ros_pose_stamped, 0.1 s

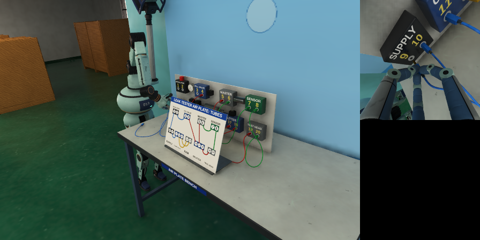R 433 -16 115, 8 72 -69, 16 -69 -71, 4, tips 0 -10 146, 7 3 143, -13 0 144. Base. Camera 1667 -1032 738, -68 60 -41, 68 73 -7
pose: {position: {x: 0.4334, y: -0.0156, z: 0.1150}, orientation: {x: -0.916, y: -0.060, z: -0.067, w: 0.390}}
gripper: {position: 0.0042}
thumb: {thumb_x: 0.0000, thumb_y: -0.0095, thumb_z: 0.1464}
index: {index_x: 0.0073, index_y: 0.0029, index_z: 0.1425}
middle: {middle_x: -0.0129, middle_y: -0.0003, middle_z: 0.1437}
base: {forward: 0.0000, left: 0.0000, turn_left: 0.000}

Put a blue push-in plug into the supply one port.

pose: {position: {x: 0.4348, y: -0.0045, z: 0.1152}, orientation: {x: -0.911, y: -0.074, z: -0.064, w: 0.400}}
gripper: {position: 0.0038}
thumb: {thumb_x: 0.0000, thumb_y: -0.0050, thumb_z: 0.1444}
index: {index_x: -0.0137, index_y: -0.0047, index_z: 0.1257}
middle: {middle_x: 0.0096, middle_y: -0.0050, middle_z: 0.1301}
base: {forward: 0.0001, left: -0.0002, turn_left: 0.000}
